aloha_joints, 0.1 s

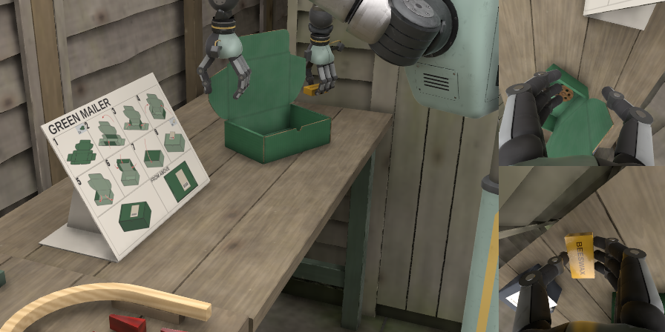R joints 96 19 -121 46 -69 16 -52, 719 -298 86, 10 -11 -99, -99 12 -12, 35, tips 0 -28 145, 23 25 147, 0 25 147, -23 26 147. L joints 121 25 -130 86 -66 29 -3, 605 209 203, 0 0 -100, 87 49 0, 63, tips 0 41 145, 23 -39 147, 0 -39 146, -23 -39 146. Torso joints 725. Base. Camera -632 1334 702, 66 -65 -39, -70 -71 1
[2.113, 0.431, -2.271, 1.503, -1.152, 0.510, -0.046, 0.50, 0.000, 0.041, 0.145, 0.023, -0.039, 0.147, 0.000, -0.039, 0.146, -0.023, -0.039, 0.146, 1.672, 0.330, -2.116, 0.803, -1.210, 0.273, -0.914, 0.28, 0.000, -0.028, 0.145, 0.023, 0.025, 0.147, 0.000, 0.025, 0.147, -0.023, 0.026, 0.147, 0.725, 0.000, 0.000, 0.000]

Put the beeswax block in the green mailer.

[2.115, 0.433, -2.269, 1.509, -1.153, 0.508, -0.043, 0.49, 0.000, 0.041, 0.145, 0.023, -0.039, 0.147, 0.000, -0.039, 0.147, -0.023, -0.039, 0.146, 1.745, 0.455, -2.036, 1.101, -1.268, 0.161, -0.785, 0.17, 0.000, -0.014, 0.141, 0.023, 0.017, 0.145, 0.000, 0.017, 0.145, -0.023, 0.019, 0.145, 0.725, 0.000, 0.000, 0.000]
